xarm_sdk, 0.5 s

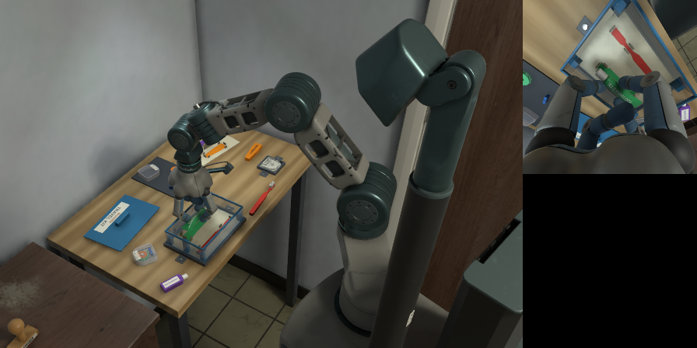R 582 68 835, 4 0 -100, -24 97 0, 25, tips 0 -22 158, 33 0 158, 0 22 158, 24 0 99. Base. Camera -260 649 1827, 54 -54 -65, -70 -71 0
arm.set_servo_cartesian([581.8, 67.7, 834.5, -179.7, 2.2, -166.3])
arm.set_gripper_position(135)
arm.move_thumb(0.0, -22.2, 157.7)
arm.move_index(33.1, 0.0, 157.9)
arm.move_middle(0.0, 22.2, 157.8)
arm.move_ring(23.8, 0.0, 98.6)
base.move(0.0, 0.0, 0.0)

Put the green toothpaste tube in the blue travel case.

arm.set_servo_cartesian([583.8, 67.7, 811.5, -179.7, 2.3, -166.3])
arm.set_gripper_position(146)
arm.move_thumb(0.0, -22.5, 157.9)
arm.move_index(25.6, 0.0, 155.7)
arm.move_middle(0.0, 23.8, 158.3)
arm.move_ring(23.4, 0.0, 99.0)
base.move(0.1, 0.0, 0.0)
